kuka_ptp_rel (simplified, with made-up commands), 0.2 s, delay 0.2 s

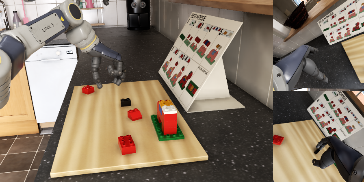R joints 60 60 -88 111 39 -73 40, 486 -181 993, 0 0 -100, 99 17 0, 43, tips 15 18 124, 24 75 125, 6 76 125, -10 40 66, -21 39 59. L joints 37 92 -60 96 64 -98 51, 536 147 1218, 0 0 -100, -100 0 0, 96, tips 15 12 123, 21 -106 124, 4 -106 125, -13 -107 122, -28 -104 102. Torso joints 660. Base. Camera 286 -906 1253, 35 86 -36, 92 -39 -3

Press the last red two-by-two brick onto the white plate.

R: PTP_REL {A1 -7.62, A2 -1.30, A3 -0.82, A4 -0.98, A5 -2.20, A6 0.15, A7 1.09}
R: GRIP(41.7)
R: SET_thumb({thumb_x 0.0, thumb_y -5.8, thumb_z 0.5})
R: SET_index({index_x 0.0, index_y 4.1, index_z 0.2})
R: SET_middle({middle_x 0.0, middle_y 3.8, middle_z 0.5})
R: SET_ring({ring_x 0.0, ring_y -0.2, ring_z 2.0})
R: SET_little({little_x -0.1, little_y 0.0, little_z 1.7})
